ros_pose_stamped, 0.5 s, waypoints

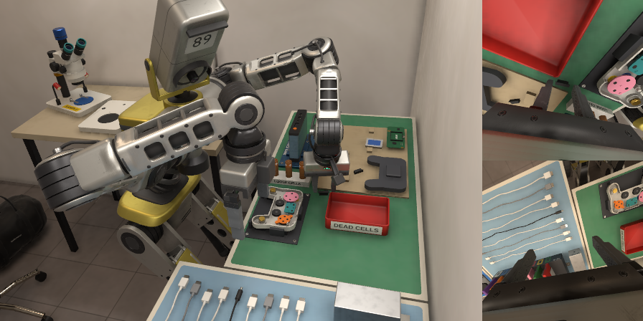R 354 -317 247, 0 0 -100, 0 100 0, 110. L 396 63 33, -9 24 -97, -94 -33 0, 38. Base. Camera 607 -848 738, -37 75 -54, 92 39 -9
right_pose: {position: {x: 0.3537, y: -0.3173, z: 0.2471}, orientation: {x: 0.000, y: -1.000, z: 0.000, w: 0.000}}
right_gripper: {position: 0.1100}
left_pose: {position: {x: 0.3965, y: 0.0627, z: 0.0332}, orientation: {x: -0.810, y: 0.572, z: 0.108, w: 0.075}}
left_gripper: {position: 0.0376}
base: {forward: 0.0000, left: 0.0000, turn_left: 0.000}

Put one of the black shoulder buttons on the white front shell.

right_pose: {position: {x: 0.3536, y: -0.3175, z: 0.2470}, orientation: {x: 0.000, y: -1.000, z: 0.000, w: 0.000}}
left_pose: {position: {x: 0.3957, y: 0.0652, z: 0.0179}, orientation: {x: -0.806, y: 0.578, z: 0.106, w: 0.077}}
